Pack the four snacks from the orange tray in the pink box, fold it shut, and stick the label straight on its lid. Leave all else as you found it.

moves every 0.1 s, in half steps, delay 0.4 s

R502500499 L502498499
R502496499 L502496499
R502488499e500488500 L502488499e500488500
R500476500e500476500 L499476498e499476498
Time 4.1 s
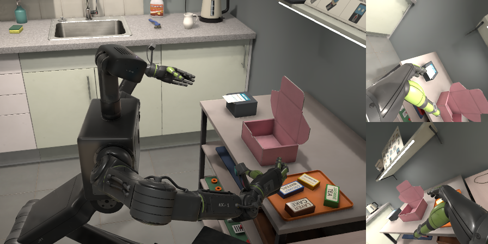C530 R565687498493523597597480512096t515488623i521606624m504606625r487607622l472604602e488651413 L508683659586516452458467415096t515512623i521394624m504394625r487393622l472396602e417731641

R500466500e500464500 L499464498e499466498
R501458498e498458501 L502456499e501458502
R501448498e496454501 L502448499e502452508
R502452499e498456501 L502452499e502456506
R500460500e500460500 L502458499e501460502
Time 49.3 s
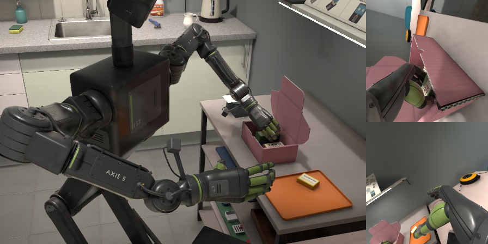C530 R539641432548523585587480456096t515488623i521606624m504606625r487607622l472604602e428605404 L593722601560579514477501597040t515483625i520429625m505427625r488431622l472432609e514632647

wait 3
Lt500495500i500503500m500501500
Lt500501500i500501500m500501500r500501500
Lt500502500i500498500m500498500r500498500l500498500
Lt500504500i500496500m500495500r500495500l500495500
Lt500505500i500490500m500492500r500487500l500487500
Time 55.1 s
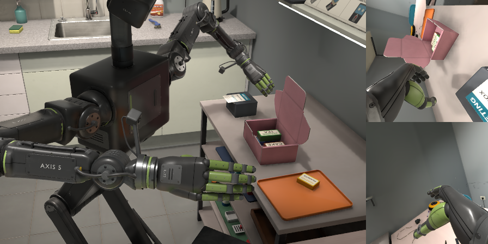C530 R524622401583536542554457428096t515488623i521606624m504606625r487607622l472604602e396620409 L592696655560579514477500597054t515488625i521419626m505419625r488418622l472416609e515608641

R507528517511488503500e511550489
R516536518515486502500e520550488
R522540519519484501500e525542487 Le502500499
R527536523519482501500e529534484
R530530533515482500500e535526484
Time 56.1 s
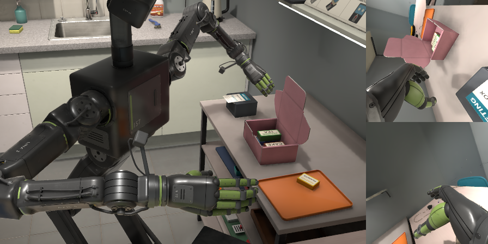C530 R530636414568527568574476437096t515488623i521606624m504606625r487607622l472604602e404642403 L592696655560579514477500597054t515488625i521419626m505419625r488418622l472416609e515608641

R521508538504484501500e533500491
R518506534502486499500e529496492
R514506529500488500500e525492493
R513504523501490502500e519496495
R510502520502492499500e515496496
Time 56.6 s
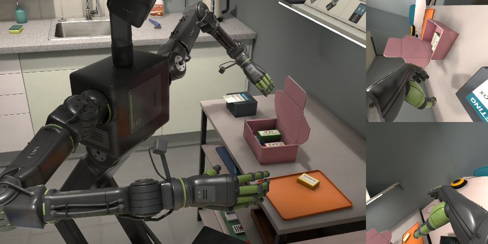C530 R536639425556523579582479447096t515488623i521606624m504606625r487607622l472604602e414644400 L593696655560579514477500597054t515488625i521419626m505419625r488418622l472416609e515608641

R506502515502494499500
R503500510500496500500
hold
R498500501
hold
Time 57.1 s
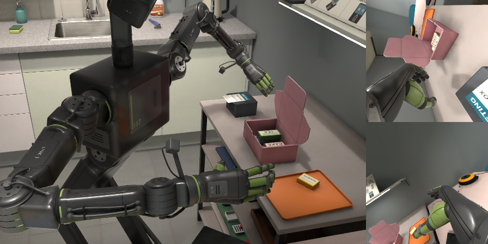C530 R539641432549523584587480455096t515488623i521606624m504606625r487607622l472604602e420643399 L593697655560579514477500597054t515488625i521419626m505419625r488418622l472416609e515608641

hold
hold
hold
R497498497
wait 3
B500500503
B501500510
B502501522
B503502534
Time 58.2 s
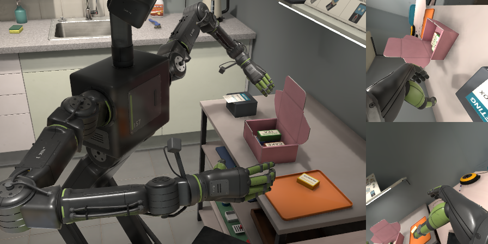C530 R539641433548523585587480456096t515488623i521606624m504606625r487607622l472604602e420643399 L593696655560579514477500597054t515488625i521419626m505419625r488418622l472416609e515608641

B504502544
B504502552
B505503561
B506504567
B506504572
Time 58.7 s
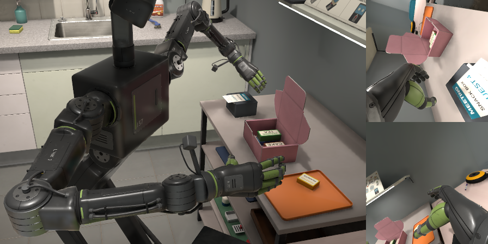C530 R549641441540523589591480464096t515488623i521606624m504606625r487607622l472604602e434643396 L581696668558579520467500595054t515488625i521419626m505419625r488418622l472416609e505608646

B506503576
B506503578
B506504577
B506504575
B506503572
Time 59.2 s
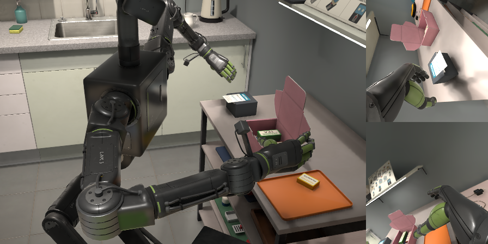C530 R572641469516523596597480489096t515488623i521606624m504606625r487607622l472604602e472643396 L545697697551579534444500583054t515488625i521419626m505419625r488418622l472416609e477608656

B506503566
B505503560
B504503551
B503502541
B503501531
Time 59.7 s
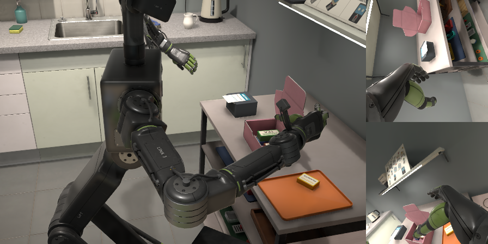C530 R589641508486523596596480518096t515488623i521606624m504606625r487607622l472604602e512643407 L495696717538579548422500563054t515488625i521419626m505419625r488418622l472416609e445608658

B502501520
B501500509
hold
hold
hold
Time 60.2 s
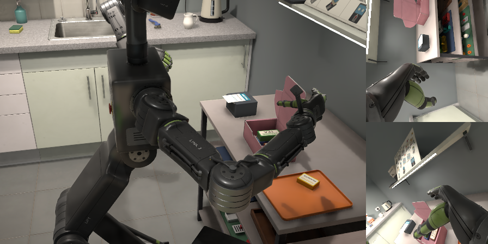C530 R592641524475523594593480530096t515488623i521606624m504606625r487607622l472604602e531643416 L473696720532579552415500553054t515488625i521419626m505419625r488418622l472416609e428608655

hold
hold
R499502498 L499502498
R501516498e500516500 L499514498e500516500
R501532496e500534500 L501528498e500532500
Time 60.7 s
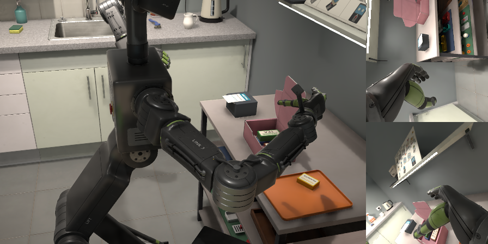C530 R592641524475523594593480530096t515488623i521606624m504606625r487607622l472604602e531643416 L473696720532579552415500552054t515488625i521419626m505419625r488418622l472416609e428608655

R499542496e500542500 L501538498e500542500
R499536498e500540500 L499534498e499540498
R499526498e500532500 L499526498e499530498
L499510498
hold
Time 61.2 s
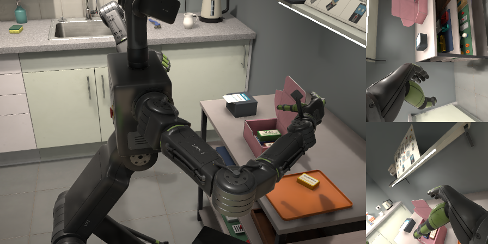C530 R592648524475523594593480530096t515488623i521606624m504606625r487607622l472604602e531649416 L473704720532579552415500552054t515488625i521419626m505419625r488418622l472416609e428614655

R501500498
hold
hold
R506508498493500496500t500506501i500494501m500493500r500493500l500495503
R512520497485500492500t500512501i500488501m500488500r500488500l500491505
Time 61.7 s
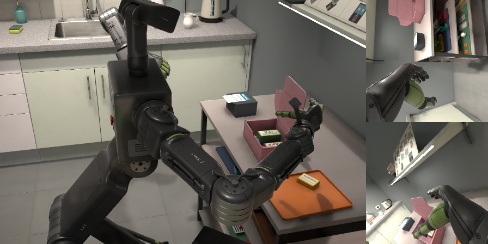C530 R592651524475523594593480530096t515488623i521606624m504606625r487607622l472604602e531653416 L473706720532579552415500552054t515488625i521419626m505419625r488418622l472416609e428618655

R520534497475498486500t500513501i500486501m500488500r500488500l500491504
R525546499466498483500t500512500i500489500m500488500r500488500l501490504
R529554500459498480500t500504500i500499500m500499500r500494500l501495502
R530558502456498477500t501518500i500492500m500495500r500494500l500495502
R530560502456498477500t500505500i500498500m500498500l500497501
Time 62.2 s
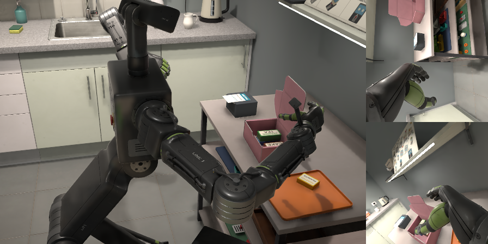C530 R595657524476538589591477534077t515501624i521591626m504594625r488594622l472594607e533651418 L473706720532579552415500552054t515488625i521419626m505419625r488418622l472416609e428618655

R528560503456500477500t501519499i500490500m500493500
R526558505456500477500t499495500i500500499m500497500
R525556508456500475500i500501500
R523556508456502475500
R522556511458502475500
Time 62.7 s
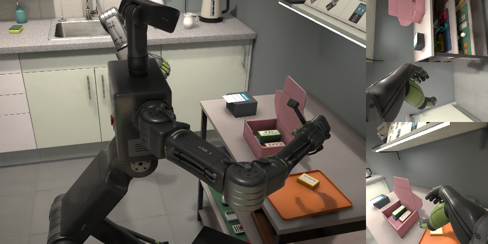C530 R603673525485571569586475545056t516515625i521584626m504587625r488586622l473588609e540646423 L473706720532579552415500552054t515488625i521419626m505419625r488418622l472416609e428618655

R520554513456500475500
R517550516456500475500
R514546519456502475500
R510544522456500477500
R510544522456500477500
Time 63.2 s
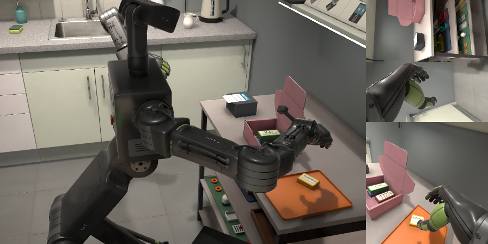C530 R609690527504594534580477555062t514509625i521585626m504586625r488586622l473588609e548641432 L473706720532579552415500552054t515488625i521419626m505419625r488418622l472416609e428618655

R510544522456500475500
R510544522456498475500
R510546522456498477500
R510544520459500478500
R509542518461500480500e523512581
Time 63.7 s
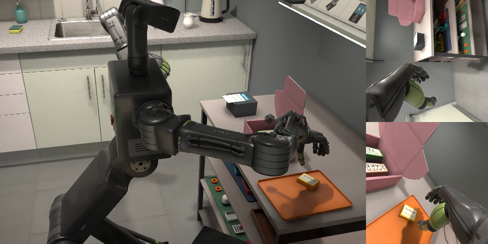C530 R614702531526596494576484563062t514509625i521585626m504586625r488586622l473588609e558641448 L473706720532579552415500552054t515488625i521419626m505419625r488418622l472416609e428618655

R506532515470500483500e512508565
R503518510482500488500e508508543
R498510501491500496500e503508518
Re502498508
hold
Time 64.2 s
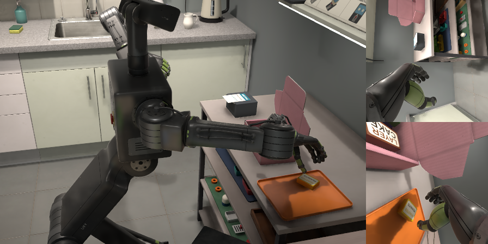C530 R617713536543581461573493568062t514509625i521585626m504586625r488586622l473588609e564644468 L473706720532579552415500552054t515488625i521419626m505419625r488418622l472416609e428618655

hold
hold
hold
hold
R498498499
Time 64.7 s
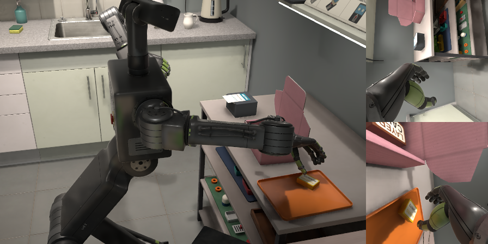C530 R617714536545579458573495568062t514509625i521585626m504586625r488586622l473588609e565645470 L473707720532579552415500552054t515488625i521419626m505419625r488418622l472416609e428618655

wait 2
R500508494
R503522489
R505536482
R505544482
R503542487e500524506
R500536494e501518510
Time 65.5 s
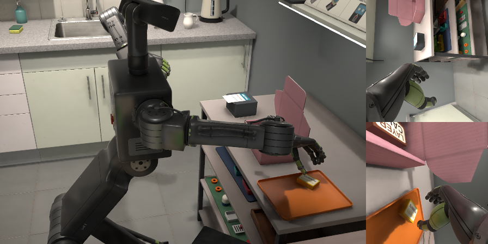C530 R617716536545579458573495568062t514509625i521585626m504586625r488586622l473588609e564647470 L473706720532579552415500552054t515488625i521419626m505419625r488418622l472416609e428618655

R499526498
R498518499
R499506498
hold
Rt501500500
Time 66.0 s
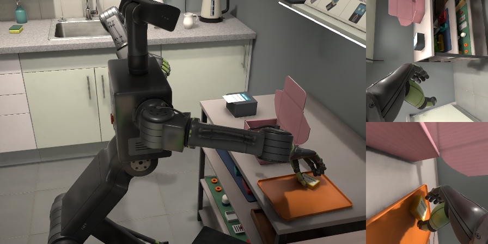C530 R618727533545579458573495568062t514509625i521585626m504586625r488586622l473588609e564653471 L473707720532579552415500552054t515488625i521419626m505419625r488418622l472416609e428618655

Rt502499500
Rt502504500i500497500m500495500r500495500l500496500
hold
Rt501504500m500495500r500495500l500497500
Rt501504500i501496500m500495500r500495500l500497500
Rt501504500m500495500r500495500l500496500
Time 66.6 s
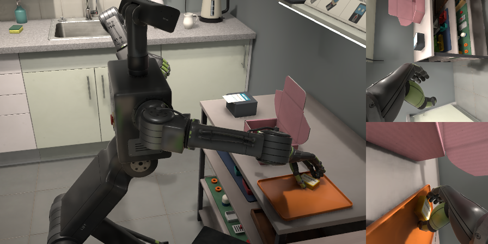C530 R618728533545579458573495568061t514508625i521585626m504584625r488585622l473587610e564653471 L473706720532579552415500552054t515488625i521419626m505419625r488418622l472416609e428618655

Rt501504500m500495500r500495500
Rt501504500i500496500m500495500r500495500l500497500
Rt501504500i500496500m500495500r500495500l500497500
Rt501500500i500496500m500499500r500495500l500497500
Ri501495500r500495500l500497500
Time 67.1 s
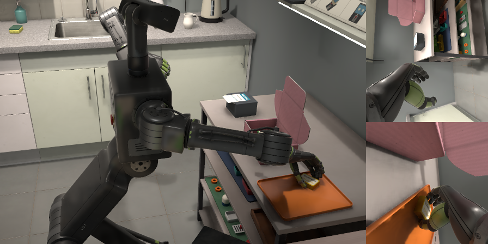C530 R618728533545579458573495568050t514514624i521582626m504575625r488575622l473580610e564653471 L473706720532579552415500552054t515488625i521419626m505419625r488418622l472416609e428618655

Rr500495500l500497500
Ri501495500r500495500l500497500
Ri501495500r500495500l500497500
Ri500494500r500495500l500496500
Ri500494500r500495500l500496500
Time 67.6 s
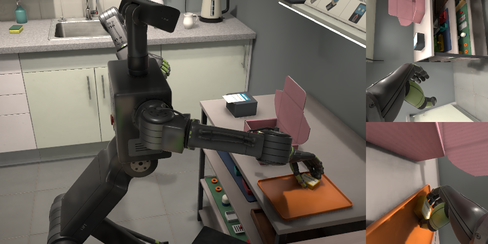C530 R618728533545579458573495568049t514513624i520579626m504574626r488568622l473576610e564653471 L473706720532579552415500552054t515488625i521419626m505419625r488418622l472416609e428618655

Ri500493500r500495500l500496500
Ri501493500r500494500l500495500
Ri501492499r500494500l500495500
Ri501491499r500494500l500494500
Rt501507500i501495499m500498500r500510500l500502500
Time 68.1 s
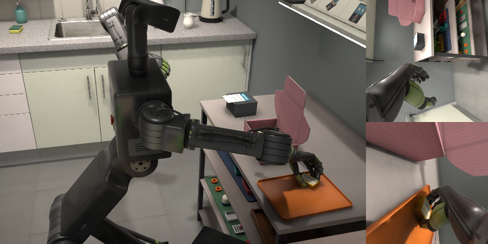C530 R618728533545579458573494568046t514513624i520574626m504574626r488560622l472570610e564653471 L473706720532579552415500552054t515488625i521419626m505419625r488418622l472416609e428618655

Rt501513499i500494499m500497499
Rt501513499
Rt501513498i500492498m500496499r500502500l500500499
hold
Rl500499500
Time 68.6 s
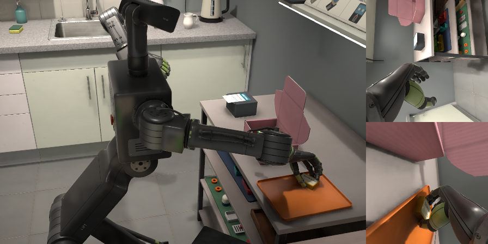C530 R618728533545579458573494568043t515514625i520572626m504573625r488564622l472568610e564653471 L473706720532579552415500552054t515488625i521419626m505419625r488418622l472416609e428618655

Rt501511499
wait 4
R499500496
R498488494
R496474495500500500500
R488456501500494500500t500508499i500493499m500497499
R473444508500486500500e499460482
R450436516500474500500t500509499e497454474 Le502502501
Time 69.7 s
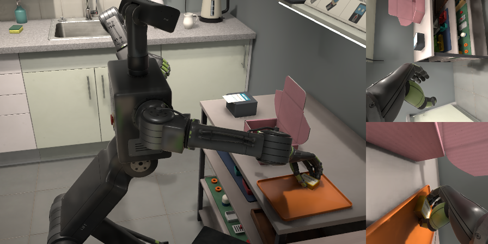C530 R618727533545579458573495568042t515515625i521572626m504573625r488565622l472567609e564653470 L473706720532579552415500552054t515488625i521419626m505419625r488418622l472416609e428618655

R431438528500462500500i500494499e493456467
R425444542500454500500e493460475
R428448555500450500500t500511499i500493499e495462489
R441454571500450500500t500512499e499466511
R457460585500448500500e502466529
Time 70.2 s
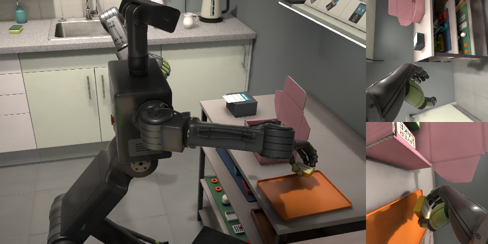C530 R609713537552579467559495581043t515514624i521571626m504573625r488565622l472567609e563643464 L473706720532579552415500552054t515488625i521419626m505419625r488418622l472416609e428618655

R475474596500448500500t501512499e506474542
R488490599500448500500e507484556
R501506599501450502500i499492498e507488569
R508516593501454502500e504488580
R507514571502466499500e500490566
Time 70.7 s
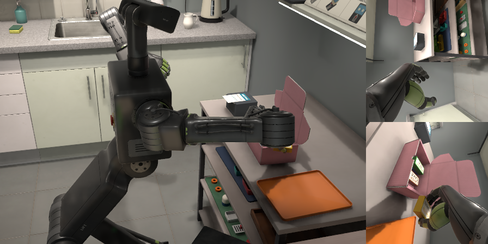C530 R595702559562578495515495599042t514515625i521572626m504573625r488565622l472567609e563634468 L473706720532579552415500552054t515488625i521419626m505419625r488418622l472416609e428618655

R507508546502476499500
R503504520
Rt501509499i500494499
R499500496502500499500
hold
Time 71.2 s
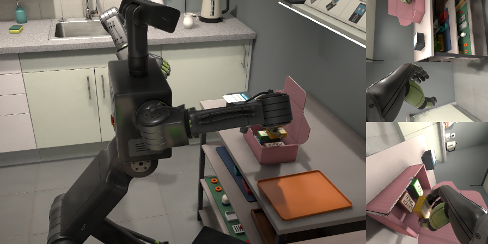C530 R596705582559579517478495597042t515515625i520572626m504573625r488565622l472567609e564630485 L473707720532579552415500552054t515488625i521419626m505419625r488418622l472416609e428618655

hold
R507508502500502500500
R512524505500504500500
R514540506500504500500
R514550506500504500500
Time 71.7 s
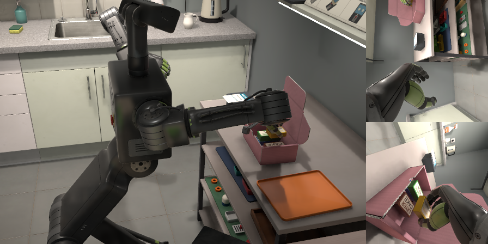C530 R596706583559579519477495597043t515515625i520572626m504573625r488565622l472567609e564631485 L473706720532579552415500552054t515488625i521419626m505419625r488418622l472416609e428618655

R507548502
R501538498
R499526496
R499516498
hold
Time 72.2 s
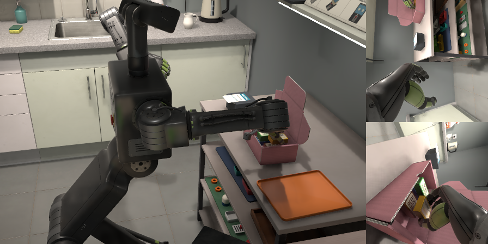C530 R599717585559579516480495598043t515515625i520572626m504573625r488565622l472567609e565641488 L473707720532579552415500552054t515488625i521419626m505419625r488418622l472416609e428618655

R498500499
hold
hold
Rt500507499i500495499m500498500
Rt500502500i500498500m500499500
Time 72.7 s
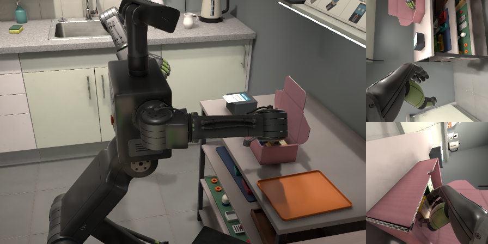C530 R599721585559579517480495598043t515515625i520572626m504573625r488565622l472567609e565646488 L473706720532579552415500552054t515488625i521419626m505419625r488418622l472416609e428618655

Rt500499500i500501500m500501500r500501500l500501500
Rt500497500i500503500m500503500r500504500l500504500
Rt500496500i500505500m500505500r500506500l500506500
Rt500494500i500512500m500509500r500514500l500517500
Rt500498500i500509500m500507500r500512500l500515500
Rt500501500r500511500
Ri500500499
R499496498
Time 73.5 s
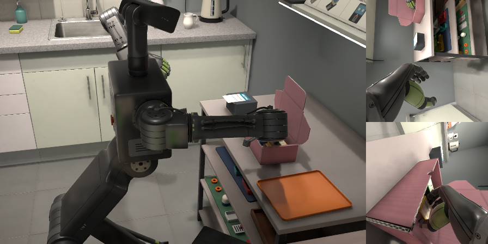C530 R599721585559579517480495598052t515510625i521576626m504577625r488570622l472572609e565646488 L473706720532579552415500552054t515488625i521419626m505419625r488418622l472416609e428618655

R499494498
R497484497
R495470497
R495448497502502501500
R491428498505506503500
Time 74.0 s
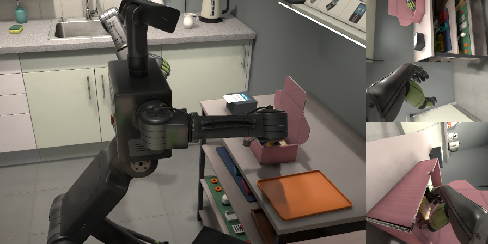C530 R599721585559579517480495598058t515510625i521583625m504583625r487584622l472585609e565645488 L473706720532579552415500552054t515488625i521419626m505419625r488418622l472416609e428618655

R486408502510514506500
R480398503516524512500e495454481
R481392505521532517500e495464481
R482392509526538518500e496476485
R482392509526540520500
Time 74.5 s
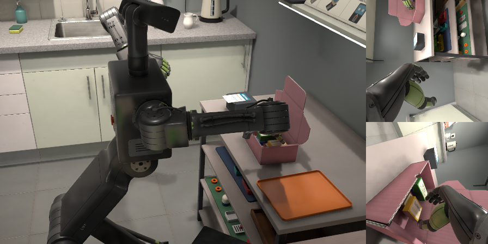C530 R598708585559579517483492598058t515510625i521583625m504583625r487584622l472585609e564635485 L473706720532579552415500552054t515488625i521419626m505419625r488418622l472416609e428618655

R482390509528540519500
R490398509528540519500
R503412510526540520500e494478516
R519428509526540518500e494480524
R532438510526542518500
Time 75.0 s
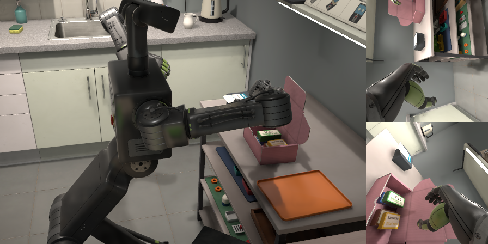C530 R592676588550585517522468592058t515510625i521583625m504583625r487584622l472585609e563628481 L473706720532579552415500552054t515488625i521419626m505419625r488418622l472416609e428618655

R538452508526542518500
R538464508526542518500
R538482508526542518500
R536498509526540518500
R533510507523540516500e497514542
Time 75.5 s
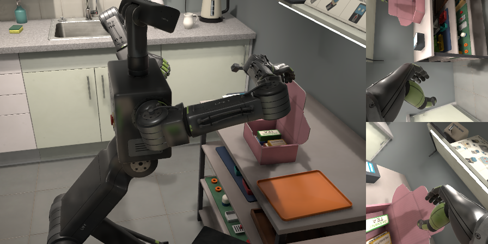C530 R597659591542588520558457569058t515510625i521583625m504583625r487584622l472585609e562624487 L473706720532579552415500552054t515488625i521419626m505419625r488418622l472416609e428618655

R529514506521538515500e495512541
R522510504517528510500
R513508503512518507500
R506502498505508503500
hold
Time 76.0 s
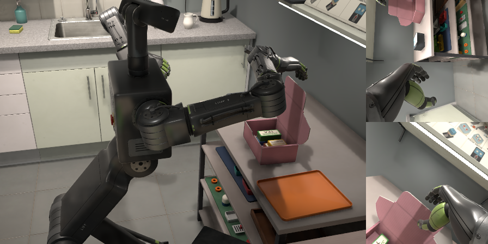C530 R606657594536590526585457531058t515510625i521583625m504583625r487584622l472585609e562628497 L473706720532579552415500552054t515488625i521419626m505419625r488418622l472416609e428618655

hold
hold
R498496499
L506498498499498498500
L521502500498496494500
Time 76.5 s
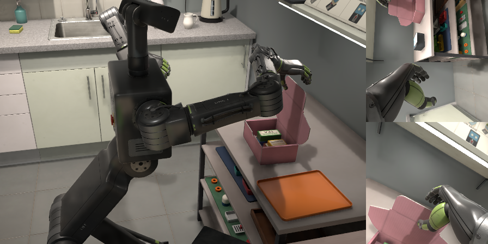C530 R609659594535589528590459518058t515510625i521583625m504583625r487584622l472585609e562630499 L473706720532579552415500552054t515488625i521419626m505419625r488418622l472416609e428618655

L545510504495492489500
L571514507493486483500
L593516507490480478500
L616516505484476473500
L633514500477474471500
L651512491470470467500
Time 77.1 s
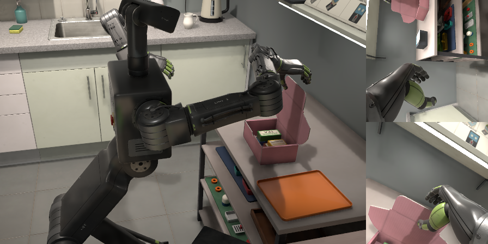C530 R609659595535589528590459518058t515510625i521583625m504583625r487584622l472585609e562630499 L485709722535578552411511545054t515488625i521419626m505419625r488418622l472416609e429622657

L666506478461468463500
L677496465452468462500
L685484448442468464500
L689474426433472467500
L681460414430476472500
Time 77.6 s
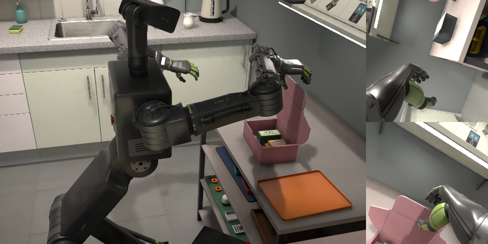C530 R609659595535589528590459518058t515510625i521583625m504583625r487584622l472585609e562630499 L521713721544579542410541516054t515488625i521419626m505419625r488418622l472416609e437639663

L659450416434482481500
L630444422444486493500
L609436422448492500500e570538491
L590434414451498503500e570532489
L579432403452504505500e568528485
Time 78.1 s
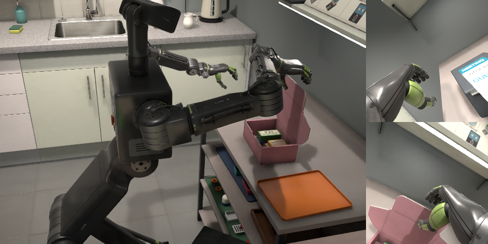C530 R609659595535589528590459518058t515510625i521583625m504583625r487584622l472585609e562630499 L570706701558581507426556464054t515488625i521419626m505419625r488418622l472416609e456658666

L567428398454508505500e568524483
L550428397456512506500e565520482
L536428400458516508500e561514481
L525432406463518508500e557510480
L515436415469518509500e550506480
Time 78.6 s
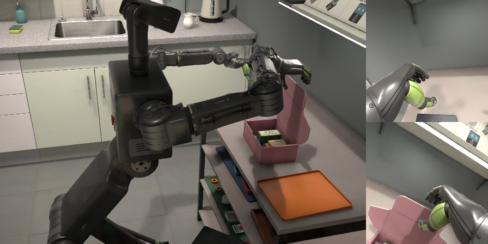C530 R609659595535589528590459518058t515510625i521583625m504583625r487584622l472585609e561630499 L595689677555578470425531442054t515488625i521419626m505419625r488418622l472416609e475666663

L506442424475518507500e545506481
L501450437481516505500e537504483
L499460451485514504500e529502486
L496470464488510501500e522500490
L495480476494508500500e516504491
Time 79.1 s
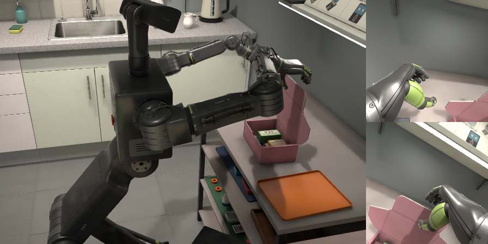C530 R609659595535589528590459518058t515510625i521583625m504583625r487584622l472585609e561629499 L602671652543567439415506448054t515488625i521419626m505419625r488418622l472416609e489668658

L497492488498504501500e509502495
L499496496
hold
hold
hold
